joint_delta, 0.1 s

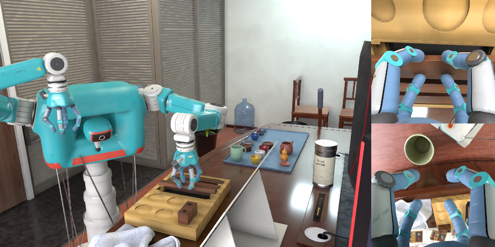R joints 106 56 -55 122 121 -101 20, 311 -137 279, -1 0 -100, 24 97 0, 51, tips 0 -32 123, 32 0 123, 0 32 123, -32 0 123. L joints 71 48 -54 94 -100 100 -36, 506 215 75, -1 1 -100, -4 -100 -1, 36, tips 0 24 122, 25 0 123, 0 -25 123, -25 0 122. Torso joints 329. Base. Camera 1415 -215 564, -87 41 -26, 44 90 -3

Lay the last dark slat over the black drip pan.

R500500500500500500500501t500500501i500500500m500500500r500500500 L501487492488490490476485t500488495i481501492m504518492r517501493 B500500500
